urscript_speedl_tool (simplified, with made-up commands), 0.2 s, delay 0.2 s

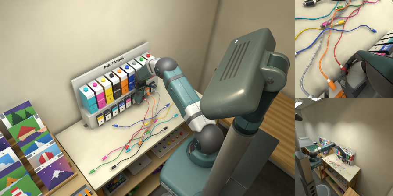R -16 1155 1063, 31 76 57, -52 64 -56, 0, tips 19 39 105, 18 60 107, 6 45 62. Base. Camera 1197, 0 74 68, 100 -1 0

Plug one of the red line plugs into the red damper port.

speedl(in_tool([-0.010, 0.006, 0.003, 0.02, -0.04, -0.04]), a=5)
rq_move(255)
set_thumb([0.000, 0.000, 0.000])
set_index([0.000, 0.000, 0.000])
set_middle([0.000, 0.000, 0.000])
set_base([0.000, 0.000, 0.00])
